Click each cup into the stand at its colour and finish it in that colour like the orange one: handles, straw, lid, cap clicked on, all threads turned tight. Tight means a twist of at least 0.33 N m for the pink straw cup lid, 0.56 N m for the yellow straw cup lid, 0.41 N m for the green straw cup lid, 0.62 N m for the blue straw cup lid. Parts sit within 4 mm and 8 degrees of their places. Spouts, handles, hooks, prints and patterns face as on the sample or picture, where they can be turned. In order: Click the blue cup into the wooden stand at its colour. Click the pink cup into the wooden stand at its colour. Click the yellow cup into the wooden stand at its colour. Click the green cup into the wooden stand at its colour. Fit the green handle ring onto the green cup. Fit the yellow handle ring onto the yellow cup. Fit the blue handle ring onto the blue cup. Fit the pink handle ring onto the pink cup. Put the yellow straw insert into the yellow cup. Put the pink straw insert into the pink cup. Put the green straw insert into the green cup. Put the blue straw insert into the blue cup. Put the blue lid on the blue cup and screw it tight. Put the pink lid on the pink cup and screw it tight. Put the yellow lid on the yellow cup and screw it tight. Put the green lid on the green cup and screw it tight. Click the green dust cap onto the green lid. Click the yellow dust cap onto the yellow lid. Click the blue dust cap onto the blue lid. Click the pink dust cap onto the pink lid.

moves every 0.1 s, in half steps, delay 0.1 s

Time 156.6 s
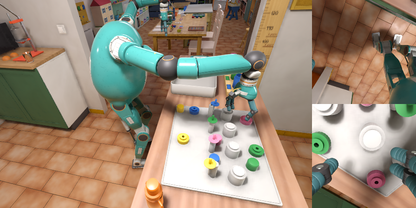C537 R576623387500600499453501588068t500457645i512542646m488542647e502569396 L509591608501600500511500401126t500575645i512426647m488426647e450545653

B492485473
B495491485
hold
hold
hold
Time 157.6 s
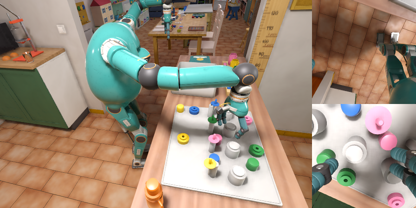C537 R561623368500600499461501592068t500457645i512542646m488542647e488569383 L514591594501600500502500400126t500575645i512426647m488426647e458545644

R453500442500524500500
R440500429501530499500
R436500425501536499500
R440500429500534500500
R450502439500528500500
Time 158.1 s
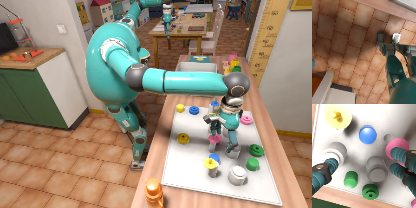C537 R548623352500600500484500599068t500457645i512542646m488542647e477566377 L513591594501600499502499400126t500575645i512426647m488426647e458545644

R460510454500520500500
R473520468500514500500
R486522482500510500500
R495518493
R499510499500502500500
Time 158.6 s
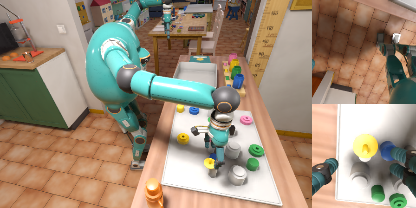C537 R538626341500600500502500600068t500457645i512542646m488542647e471566375 L513591594501600499502499400126t500575645i512426647m488426647e458545644

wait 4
R501500501
hold
hold
hold
R496510502501500499500t500501500i500499500m500499500
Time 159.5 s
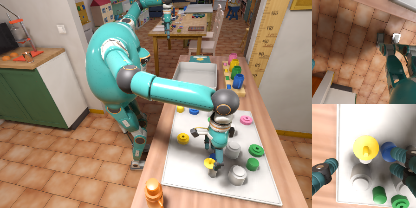C537 R538627341500600500503500600068t500457645i512542646m488542647e471566374 L514591594501600500502499400126t500575645i512426647m488426647e458545644

R495520503501500496500t500505500i500496500m500496500
R495530503500500494500t500503500i500497500m500497500
R497536500501500493500t500504500i500497500m500497500
R500534500t500509499i500493500m500493500
R500528500t500503500i500498500m500498500
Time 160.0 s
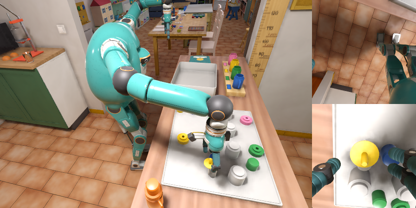C537 R537634341504600500503499600061t500461646i512539646m488539647e468567373 L513591594501600499502499400126t500575645i512426647m488426647e458545644

R500520500t500499500
R500512500
hold
hold
hold
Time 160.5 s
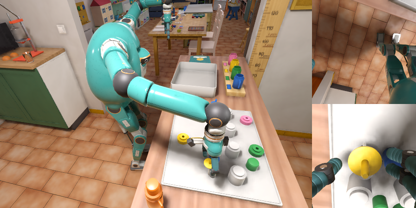C537 R537638341505600501503499600058t500462645i512537646m488537647e468569373 L514591594501600500502499400126t500575645i512426647m488426647e458545644

R500502500t500508500i500492500m500492500
R500504500t500512500i500488500m500488500
Rt500508500i500492500m500492500
Rt500504499
Rt500506498i500495499m500495499
hold
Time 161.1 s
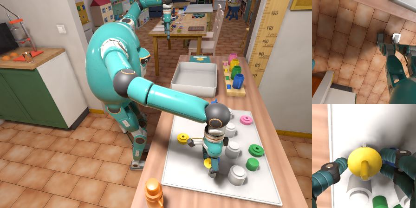C537 R537639341505600501503499600040t500471645i512528647m488528647e468569373 L514591594501600500502499400126t500575645i512426647m488426647e458545644

Rt500506499i500495499m500495499
Ri500495499
R500498500t500506499
R500484500m500495499
R500464500
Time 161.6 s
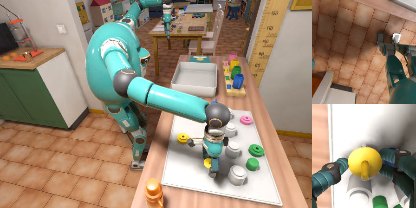C537 R537638341505600501503499600038t500472645i512527646m488527647e468569373 L514591594501600500502499400126t500575645i512426647m488426647e458545644

R500432500
R500406500
R499392501
R497394500
R499418499
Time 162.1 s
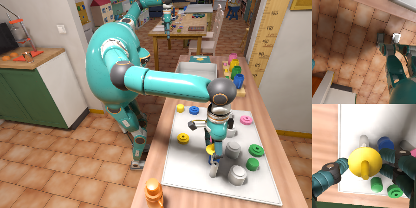C537 R537613341505600501503499600038t500472645i512527646m488527647e467560374 L513591594501600500502500400126t500575645i512426647m488426647e458545644

R500448500
R501476501
hold
hold
hold
hold
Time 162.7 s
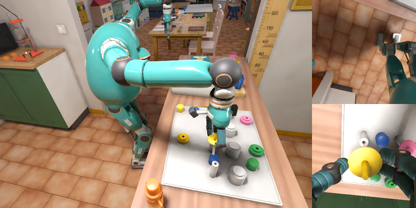C537 R537606341505600501503499600038t500472645i512527646m488527647e469558374 L514591594501600500502499400126t500575645i512426647m488426647e458545644

B501502502
B503505508
B506510517
B510516526
B513521534
B515526541
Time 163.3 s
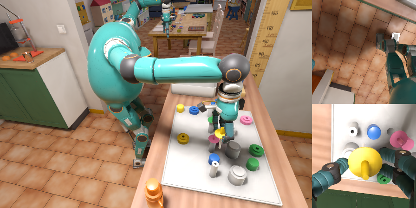C537 R547606350505600501498499600038t500472645i512527646m488527647e477558380 L512591602501600500507500400126t500575645i512426647m488426647e454545649

B517529547
R499498501 B519532552
B520535556
B520537559
B521537560
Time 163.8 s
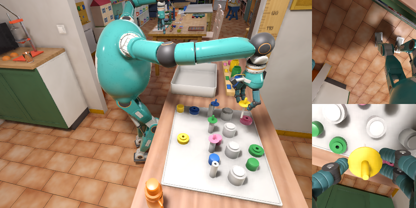C537 R583606391504600502480499598038t500472645i512527646m488527647e509558408 L502591632501600500525500403126t500575645i512426647m488426647e437545668

B521537560
B520536558
B519534555
B518532551
B516528546
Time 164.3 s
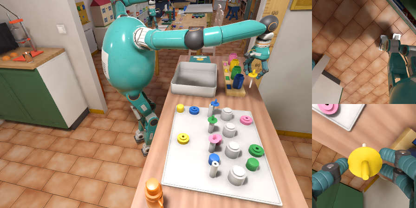C537 R615606448504600503459499591038t500472645i512527646m488527647e539559448 L483591665501600500546499411126t500575645i512426647m488426647e411545685

B514524539
B512519532
B509514524
B505509515
B502504506
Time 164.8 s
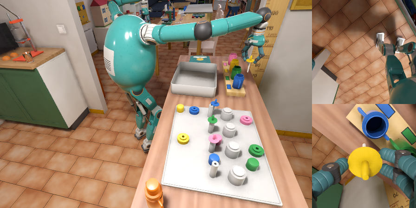C537 R629606487504600503446499584038t500472645i512527646m488527647e553558476 L467591683501600500558499419126t500575645i512426647m488426647e393545693

hold
hold
hold
hold
hold
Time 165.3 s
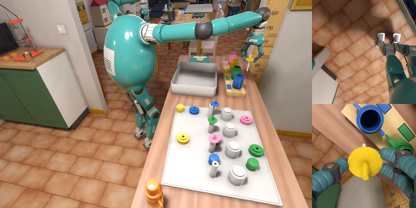C537 R629606490504600503445499584038t500472645i512527646m488527647e554558478 L466591684501600500559500419126t500575645i512426647m488426647e392545694

hold
hold
R502498516500496500500
R503494538500488500500
R506492566499476502500
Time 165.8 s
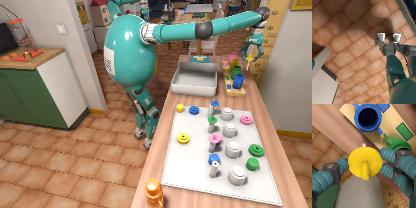C537 R630606492503600503443499582038t500472645i512527646m488527647e554559478 L466591684501600500559500419126t500575645i512426647m488426647e392545694

R508492591499466502500
R511492611499454502500
R510490619497444503500
R510494623497442503500
R511498619498446500500
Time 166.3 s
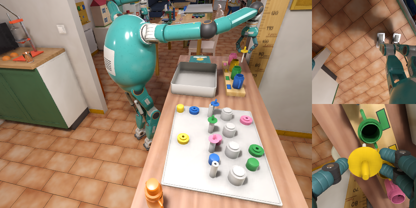C537 R632603520500600502415499553038t500472645i512527646m488527647e562562491 L466591684501600500559500419126t500575645i512426647m488426647e392545694

R509506603498456500500
R506516583498466500500
R505526561498478500500
R504536540500488500500
R503548522500494500500
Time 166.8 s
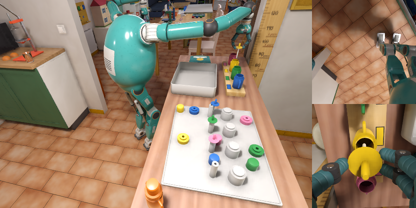C537 R634607543499600500403499522038t500472645i512527646m488527647e569564509 L466591684501600500559500419126t500575645i512426647m488426647e392545694

R502560510
R500564502
R500562500
R500546500
R500530500
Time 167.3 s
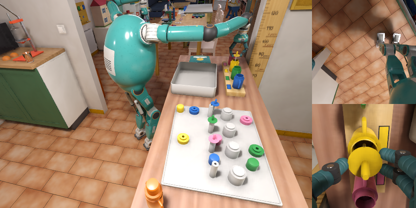C537 R634624545498600500402499520038t500472645i512527646m488527647e569572510 L466591684501600500559499419126t500575645i512426647m488426647e392545694

hold
R500504500
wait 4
R500500498
hold
R501500498
